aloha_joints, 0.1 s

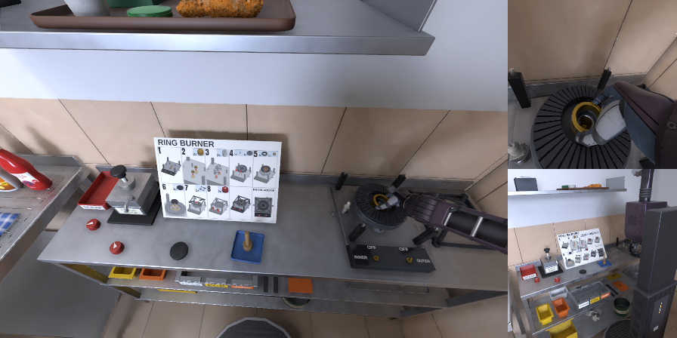R joints 74 70 -111 86 27 -28 120, 526 -416 103, 29 29 -91, 70 -71 0, 37, tips 12 6 105, 12 72 105, 5 38 52, -9 36 47, -18 35 43. Torso joints 807. Base. Camera 130 0 677, 67 4 -74, 5 -100 0
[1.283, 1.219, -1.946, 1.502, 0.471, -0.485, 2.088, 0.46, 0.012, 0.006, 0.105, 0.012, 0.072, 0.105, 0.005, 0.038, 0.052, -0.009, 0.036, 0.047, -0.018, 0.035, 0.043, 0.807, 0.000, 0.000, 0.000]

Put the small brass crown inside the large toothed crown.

[1.284, 1.220, -1.946, 1.504, 0.470, -0.487, 2.089, 0.52, 0.012, 0.002, 0.105, 0.012, 0.075, 0.105, 0.005, 0.038, 0.052, -0.009, 0.037, 0.046, -0.018, 0.035, 0.043, 0.807, 0.000, 0.000, 0.000]
